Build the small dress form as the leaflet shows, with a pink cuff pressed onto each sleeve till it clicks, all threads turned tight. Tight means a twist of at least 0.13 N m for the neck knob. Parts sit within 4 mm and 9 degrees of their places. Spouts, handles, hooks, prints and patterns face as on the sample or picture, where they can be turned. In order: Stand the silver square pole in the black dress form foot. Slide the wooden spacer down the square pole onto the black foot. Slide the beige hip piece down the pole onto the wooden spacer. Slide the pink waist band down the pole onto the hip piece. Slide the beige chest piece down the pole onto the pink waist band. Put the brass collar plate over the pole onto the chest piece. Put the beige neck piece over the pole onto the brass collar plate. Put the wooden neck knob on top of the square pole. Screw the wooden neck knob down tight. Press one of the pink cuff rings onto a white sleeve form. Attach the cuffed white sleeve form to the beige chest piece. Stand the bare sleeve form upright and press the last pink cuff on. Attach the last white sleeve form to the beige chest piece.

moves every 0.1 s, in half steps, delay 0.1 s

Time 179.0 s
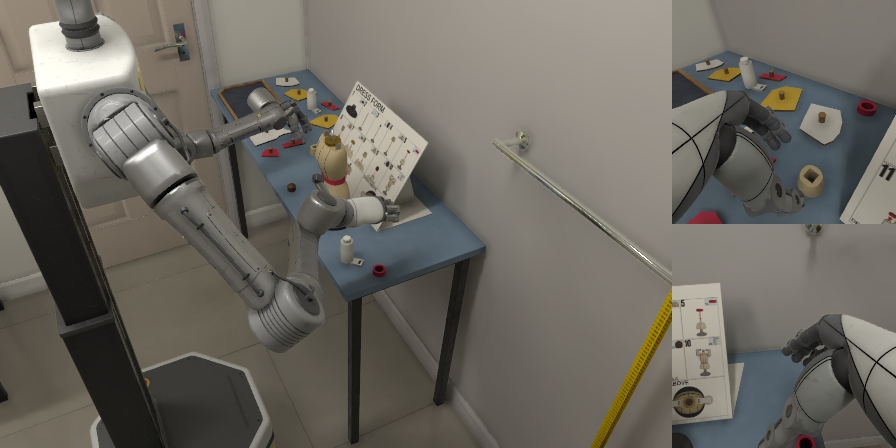C540 R518726539508576564599485505100t509493634i524609635m507609635r489610631e473684418 L471755684547588495490500401057t513486634i525412636m507412636r489456571e383712598

hold
L501498497
hold
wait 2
L502506499e500496512
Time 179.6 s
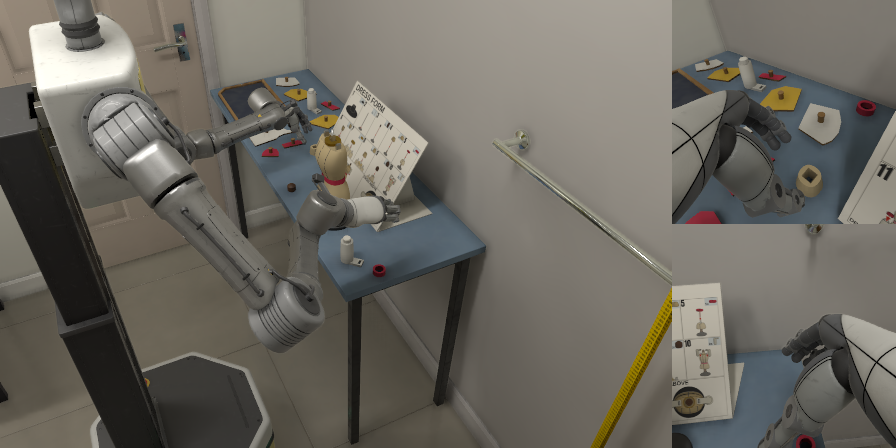C540 R518726539508576564599485505100t509493634i524609635m507609635r489610631e473684418 L472755684547588495490500401057t513486634i525412636m507412636r489456571e383712598

L506516499e498494520
L513532499e505492520
L521542499500502500500t500498500i500502500m500502500e520492514
L521542497t501495500i500505500m500505500e529492506
